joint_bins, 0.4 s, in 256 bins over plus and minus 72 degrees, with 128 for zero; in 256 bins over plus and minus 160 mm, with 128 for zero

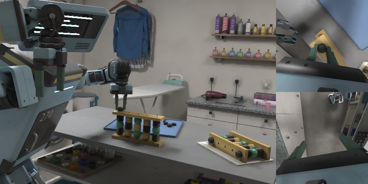R joints 40 122 19 118 134 -100 34, 308 -379 1193, 0 0 -100, 0 100 0, 110. L joints 105 79 -61 139 103 -104 -2, 323 328 1005, -1 0 -100, 89 45 0, 29. Torso joints 406. Base. Camera 754 -1200 1338, -21 96 -15, 97 22 4

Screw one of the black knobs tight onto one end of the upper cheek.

128 128 128 128 128 128 128 255 124 128 132 128 128 127 68 35 128 128 128 128
